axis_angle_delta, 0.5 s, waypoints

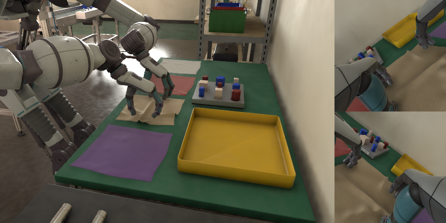R 552 -198 839, 2 1 -100, 99 14 3, 63, tips 21 17 154, 30 105 155, 6 98 155. L 551 1 822, 2 -2 -100, -99 13 -2, 47, tips 21 -24 153, 30 -91 155, 6 -91 154. Base. Camera 840 -1034 1303, -20 86 -47, 97 23 0

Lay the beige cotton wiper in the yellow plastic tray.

right position: 0.1 -0.1 -0.8; gripper: 4.7; thumb: 0.0 0.6 0.0; index: 0.0 -1.3 0.0; middle: 0.0 -0.7 0.0
left position: 0.1 0.1 -0.3; rotation: 0.21 -0.96 -0.19 0.4; gripper: 4.7; thumb: -0.1 0.1 0.0; index: 0.0 -0.1 0.0; middle: 0.0 0.0 0.0
